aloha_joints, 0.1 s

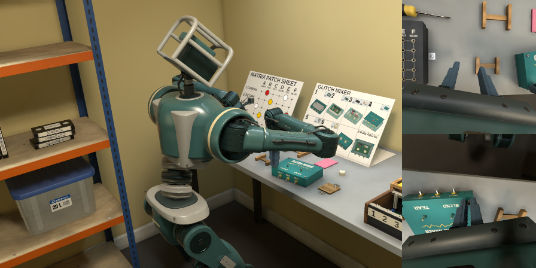R joints 76 26 -85 113 -102 92 -114, 371 -48 62, 0 2 -100, -33 94 2, 8. L joints 93 54 -99 132 -119 74 73, 425 162 114, 45 -9 -89, -18 -98 0, 40. Torso joints 371. Base. Camera -654 -1226 828, 47 80 -37, 84 -53 -9
[1.623, 0.938, -1.736, 2.297, -2.084, 1.289, 1.269, 0.36, 1.321, 0.462, -1.490, 1.968, -1.786, 1.608, -1.991, 0.07, 0.371, 0.000, 0.000, 0.000]

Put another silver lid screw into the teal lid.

[1.623, 0.938, -1.736, 2.297, -2.084, 1.289, 1.269, 0.36, 1.314, 0.462, -1.496, 1.965, -1.794, 1.601, -1.993, 0.00, 0.371, 0.000, 0.000, 0.000]
